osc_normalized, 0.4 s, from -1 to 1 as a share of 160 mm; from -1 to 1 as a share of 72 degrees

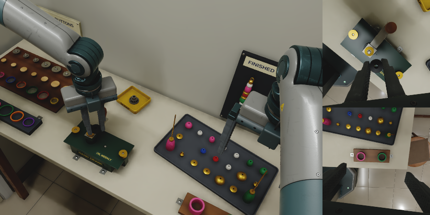R 522 -474 293, 0 0 -100, 0 -100 0, 128. L 483 -57 129, 0 -1 -100, 85 -53 0, 26. Camera 136 -455 822, 57 32 -76, 55 -83 7

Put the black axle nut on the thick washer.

[0.001, -0.002, -0.002, 0.000, 0.000, 0.000, -1.00, 0.001, 0.086, -0.106, -0.001, 0.001, 0.102, 0.74]
